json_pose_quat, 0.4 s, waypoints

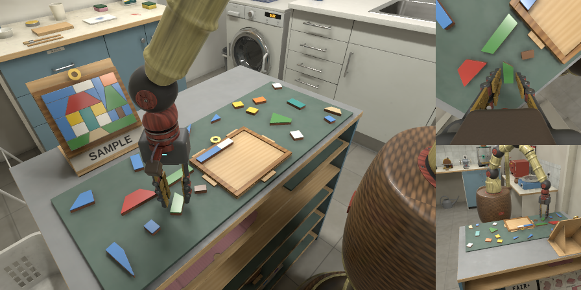R 545 262 51, 0 0 -100, -85 -53 0, 36. Camera 205 543 545, 46 -62 -63, -82 -57 -4
{"arm": {"position": [0.545, 0.262, 0.051], "rotation": [0.001, 0.875, -0.483, 0.002], "gripper": 0.036}}

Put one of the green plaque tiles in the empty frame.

{"arm": {"position": [0.545, 0.262, 0.035], "rotation": [0.002, 0.875, -0.484, 0.002], "gripper": 0.022}}
